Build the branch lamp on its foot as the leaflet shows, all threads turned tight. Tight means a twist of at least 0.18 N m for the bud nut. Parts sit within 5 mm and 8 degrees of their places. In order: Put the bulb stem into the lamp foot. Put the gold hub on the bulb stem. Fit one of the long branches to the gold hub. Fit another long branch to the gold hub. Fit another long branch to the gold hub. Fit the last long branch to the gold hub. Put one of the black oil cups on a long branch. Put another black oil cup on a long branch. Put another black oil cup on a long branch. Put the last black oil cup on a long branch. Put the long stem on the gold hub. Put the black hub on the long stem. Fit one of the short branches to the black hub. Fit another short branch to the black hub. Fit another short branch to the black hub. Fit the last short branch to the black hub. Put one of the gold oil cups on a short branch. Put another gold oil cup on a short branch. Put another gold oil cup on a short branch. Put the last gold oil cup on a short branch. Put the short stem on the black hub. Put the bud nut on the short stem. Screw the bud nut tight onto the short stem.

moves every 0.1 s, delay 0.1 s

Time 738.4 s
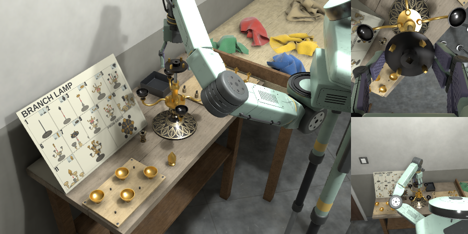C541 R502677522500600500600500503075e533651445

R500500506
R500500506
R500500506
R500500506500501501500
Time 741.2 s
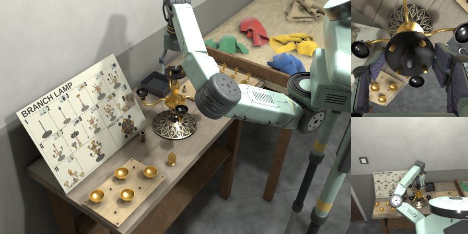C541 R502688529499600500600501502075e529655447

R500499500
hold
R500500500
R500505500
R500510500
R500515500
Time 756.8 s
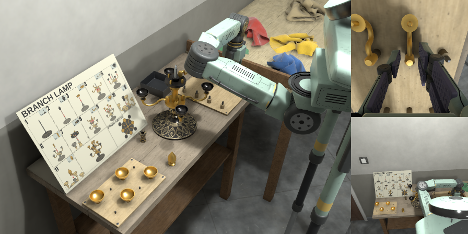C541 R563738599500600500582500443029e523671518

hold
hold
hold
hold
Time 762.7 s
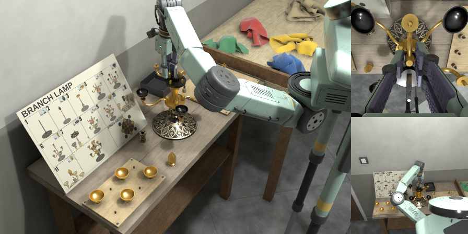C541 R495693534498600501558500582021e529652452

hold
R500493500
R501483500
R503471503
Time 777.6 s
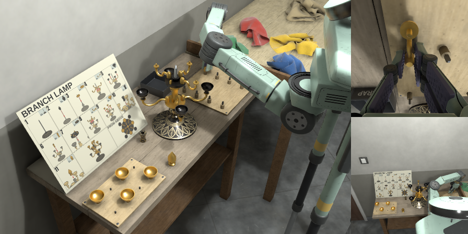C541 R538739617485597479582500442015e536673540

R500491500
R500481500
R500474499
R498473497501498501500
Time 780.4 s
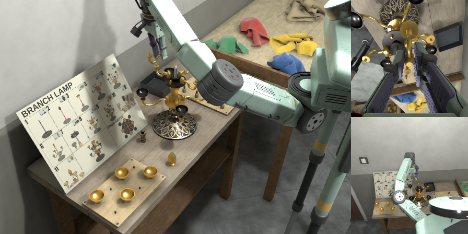C541 R489672527515597517436496577015e531648451

R510526488499483498500e503519474
R514529499e499519482
R512525505
R509516505
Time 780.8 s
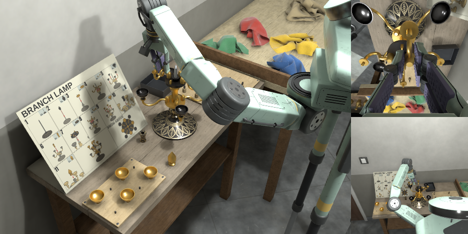C541 R493683522512597519418499557015e533655439

R505508503
hold
hold
hold
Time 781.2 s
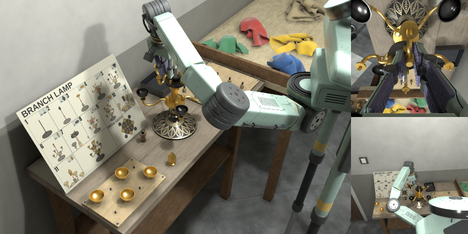C541 R495686523512597519418499558015e533656439

R501501500
R502502499
R503504498
R503504498500501499500
R504504498
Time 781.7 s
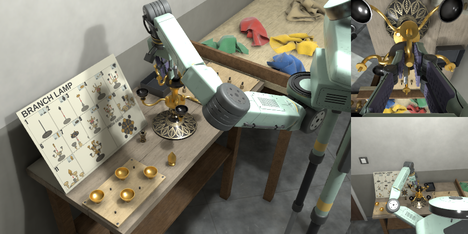C541 R496687522512597519418499558015e534656438

R503504499
R502505499
R500505500
R500505500
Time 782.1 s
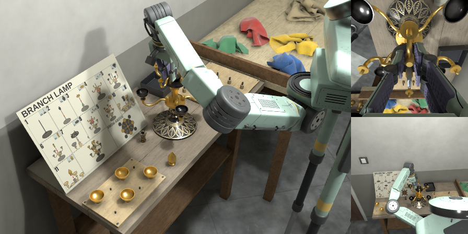C541 R497689522513597519419500558015e534657437

R500505500
R500506500
R500506500
R500506500500499500500
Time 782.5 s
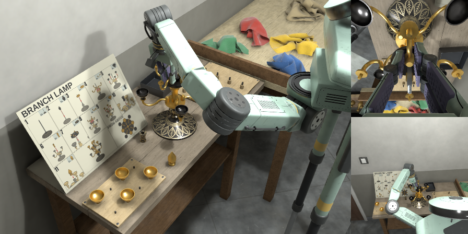C541 R497692522513597519419500558015e534658436

R500505500
R501504500
hold
hold
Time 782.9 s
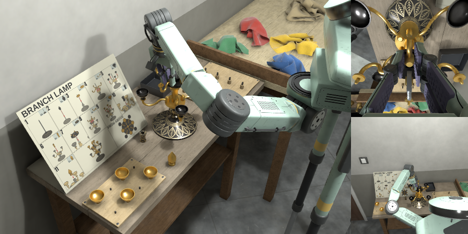C541 R497694522513597519418500558015e534659435

R500501500
hold
R500500500
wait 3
R500500500500500500511
hold
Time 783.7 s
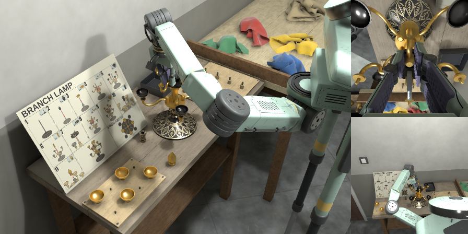C541 R497694522513597519418500558015e534659436

hold
hold
R500497499
R499490498
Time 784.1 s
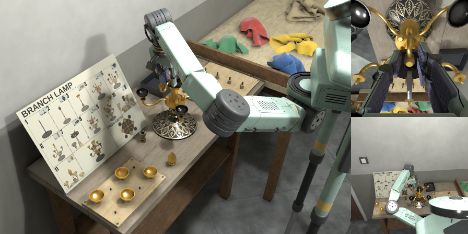C541 R497694522513597519418500558026e534659436

R496480494
R490471488499501501500
R484470477497503502506
R479481464496506503500
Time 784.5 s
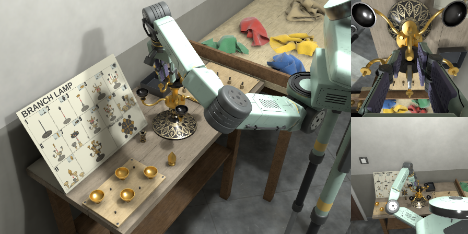C541 R495686519513597519419500558026e535656437

R478498453495507504519
R480517445494507504500
R483531443494507504520
R488540446495507504500
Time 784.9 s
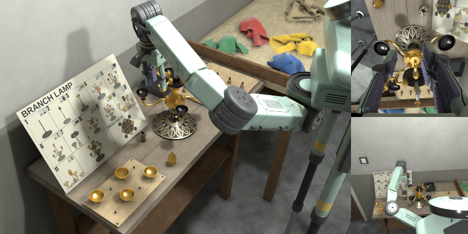C541 R486684500509599511424500565043e538656432

R492546448496506504500e516527468
R496549450496505504500e518529468
R498549455496505503500e522520472
R500548459497505503500e525509476
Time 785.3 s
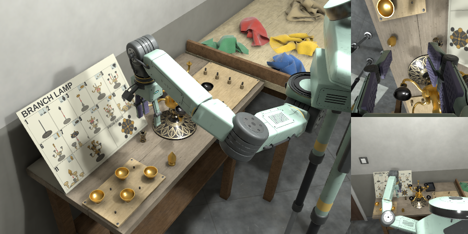C541 R482703478504600505430500572056e545666419

R502544465497504503500
R503538472498503502500
R503532480498502502500
R502523488499501501500
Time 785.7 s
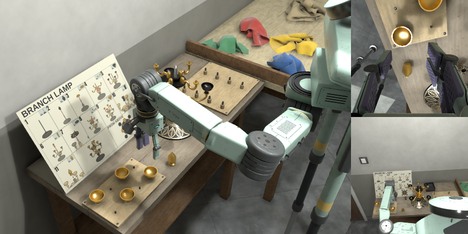C541 R482722463501600501435500576056e554672409

R502515494
R501507497
hold
hold
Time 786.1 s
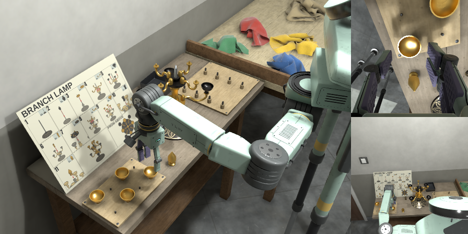C541 R483729460500600500436500577056e556675407

R499506501
R499514501
R500520500
R500521500
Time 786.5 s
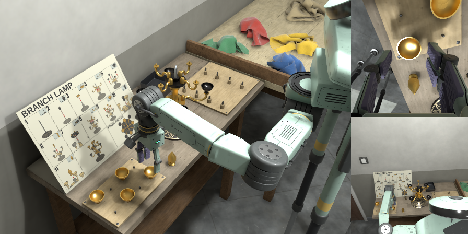C541 R483731460500600500436500577056e556677407

R500518500
R500513500
hold
R500502500
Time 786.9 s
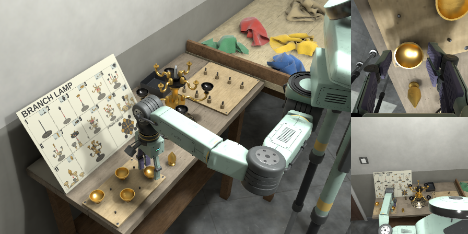C541 R483739460500600500436500577056e555680406

hold
R500500500500500501476
hold
hold
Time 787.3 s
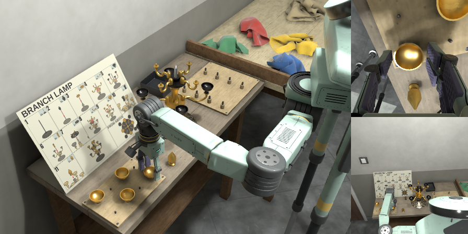C541 R483739460499600500436500577049e556680406

hold
hold
hold
hold
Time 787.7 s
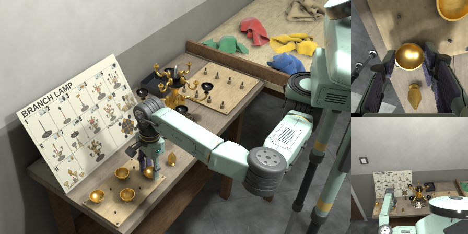C541 R483739460499600500436500577042e556680406

hold
hold
hold
R500492500
R500482501
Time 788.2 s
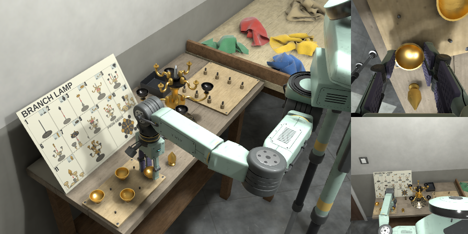C541 R483739460499600500436500577042e556680406

R500470503500505500500
R502462508500512500500
R503455519500519500500
R505450530501524500500
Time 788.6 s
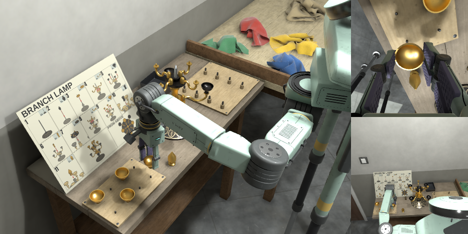C541 R483726462499600500445499583042e556675407

R506448537501526499500
R507448540501527500500e481481521
R507449542501527500500e479483524
R507450543501527500500
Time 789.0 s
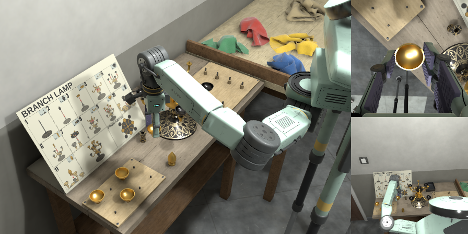C541 R487702480499600502485498599042e548665417

R507451543501527499500
R507454544501528499500
R507458543501528500500
R507464539500526500500
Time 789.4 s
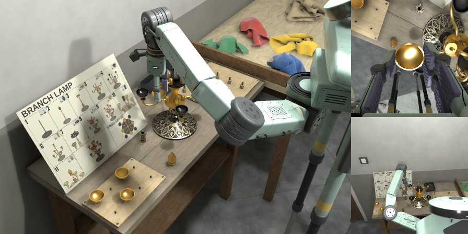C541 R490682498501600503525497597042e539656430

R506473532500524500500
R504485524501520500500
R502496515501515500500
R501503508501510499500
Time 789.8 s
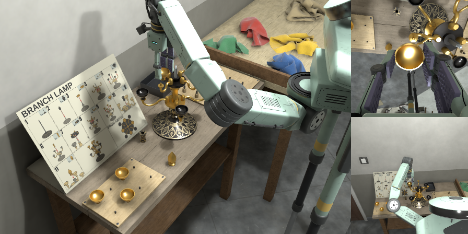C541 R492674509502600503551496586042e535653439

R500504503500506499500
R500502501500502500500
hold
hold
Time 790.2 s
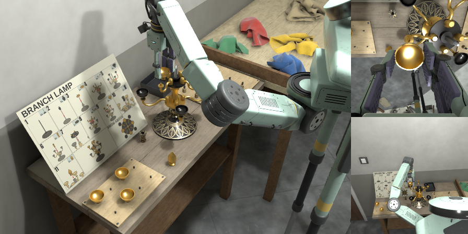C541 R492675510503600503557496582042e533655440

hold
R499502500
R498504501
R497505502
R497505502
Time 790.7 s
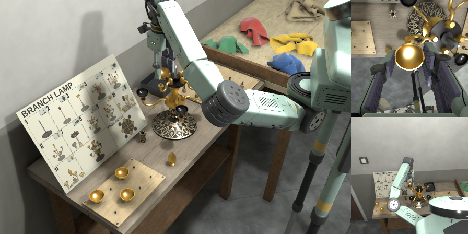C541 R491676510503600503557496582042e533655440

R498505501
R498505501
R497505501
R497505502
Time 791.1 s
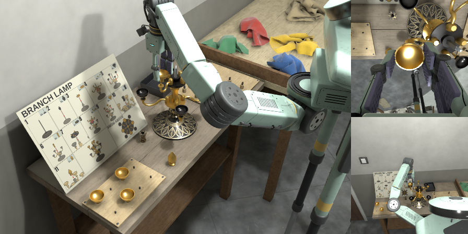C541 R490678511503600503557496582042e532656440

R498505501500500501500
R500505501
R501505500
R500505500
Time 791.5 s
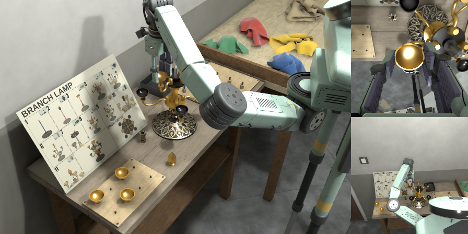C541 R490680511502600503557496582042e532657440

R500505500
R500506500
R500505500
R500503500
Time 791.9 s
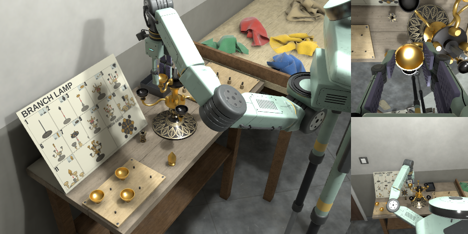C541 R490683511502600503557496582041e532658439

hold
hold
R500500500500500500514
hold
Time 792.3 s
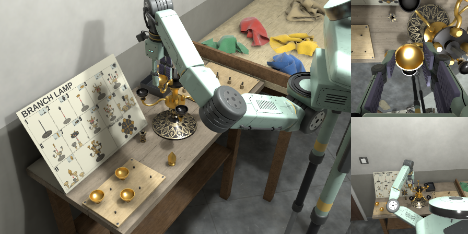C541 R490683511502600503557497582041e532658439

hold
hold
hold
R500494500
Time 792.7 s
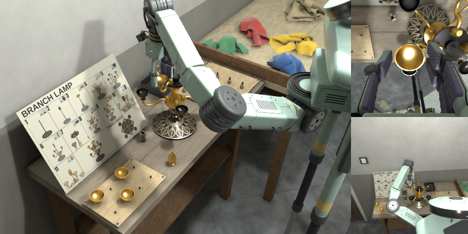C541 R490683511502600503557497582055e532658439

R500486499
R499481493
R497480483
R493486468
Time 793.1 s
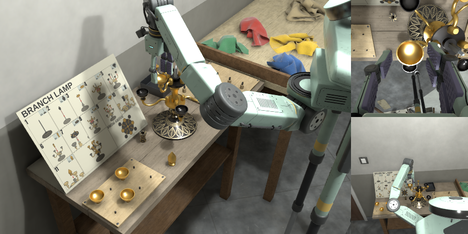C541 R489678509502600503557496582055e533656439

R491494452
R487506444e521501471
R483513440499500500500e525498471
R478520442e518505476
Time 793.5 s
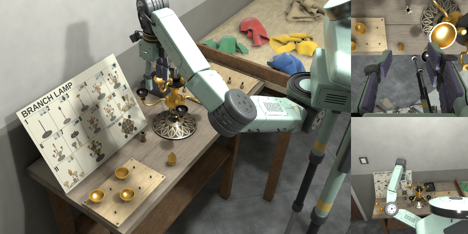C541 R485677489502600503557496582055e541656428

R475527446
R470535452499500501500e507511486
R467541459498501501500e503509492
R468545468
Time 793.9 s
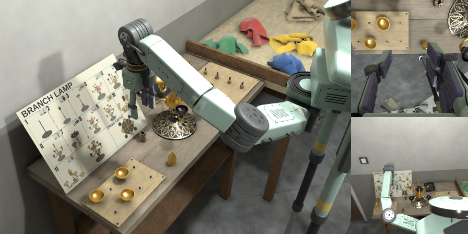C541 R473689468502600502557497582055e544661422

R468552477499500501500
R474555485
R481555492499500502500
R490548497
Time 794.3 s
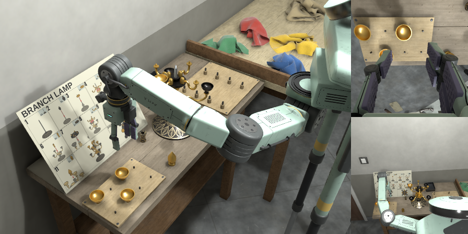C541 R462708459502600501557498582055e541669421

R496541500499500501500
R500531501
R501521501
R501512500
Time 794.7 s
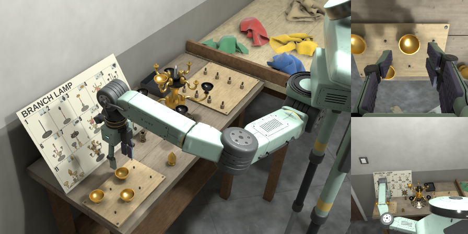C541 R460725458501600500557500582055e540677419

hold
R500500500
hold
hold
R500505500
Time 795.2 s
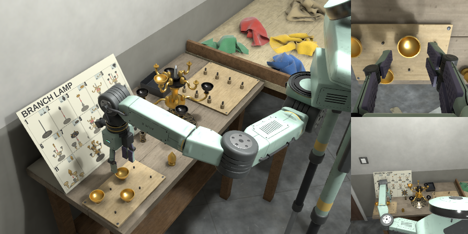C541 R460728458500600500557500582055e540678418

R500512500
R500518500
R500522501
R500520500
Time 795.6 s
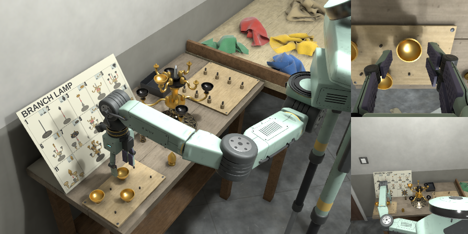C541 R460734458500600500557500582055e540681418

R500515500
R500509500
hold
hold
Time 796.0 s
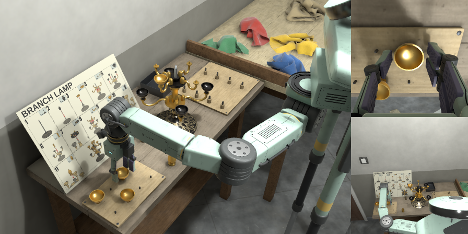C541 R460740458500600500557500582055e540684417

R500499500500500500477
hold
hold
hold
hold
